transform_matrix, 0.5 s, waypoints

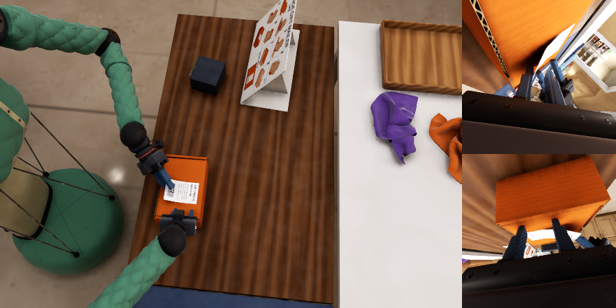R 686 -119 98, -1 65 -76, -100 -2 -1, 44. L 623 -36 110, 61 -63 -48, 63 1 78, 20. Base. Camera 882 -520 1480, -4 42 -91, 99 10 0
right matrix: 0.021 -1.000 -0.007 0.686 -0.761 -0.020 0.649 -0.119 -0.648 -0.008 -0.761 0.098; gripper: 0.044
left matrix: 0.486 0.627 0.608 0.623 0.776 0.009 -0.630 -0.036 -0.401 0.779 -0.483 0.110; gripper: 0.020
base: 0.000 0.000 0.000

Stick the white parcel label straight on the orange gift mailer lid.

right matrix: 0.002 -1.000 -0.009 0.687 -0.768 -0.007 0.640 -0.119 -0.640 0.006 -0.768 0.094
left matrix: 0.470 0.658 0.589 0.595 0.776 0.011 -0.631 -0.037 -0.421 0.753 -0.505 0.116
